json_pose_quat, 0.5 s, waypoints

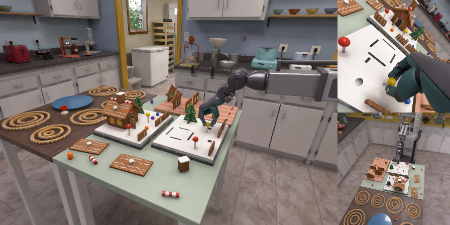R 700 258 59, -6 -5 -100, 94 35 -8, 16, tips 15 30 122, 24 60 122, 6 61 123, -8 29 64, -17 31 57. Base. Camera 272 908 452, 66 -63 -41, -69 -73 1
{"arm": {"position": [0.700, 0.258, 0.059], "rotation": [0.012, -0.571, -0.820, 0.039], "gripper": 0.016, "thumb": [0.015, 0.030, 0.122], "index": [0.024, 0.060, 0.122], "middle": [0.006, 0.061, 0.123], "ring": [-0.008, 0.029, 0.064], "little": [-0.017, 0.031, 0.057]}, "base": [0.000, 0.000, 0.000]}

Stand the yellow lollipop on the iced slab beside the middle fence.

{"arm": {"gripper": 0.026, "thumb": [0.015, 0.024, 0.122], "index": [0.024, 0.066, 0.123], "middle": [0.006, 0.068, 0.123], "ring": [-0.008, 0.029, 0.066], "little": [-0.017, 0.031, 0.058]}}
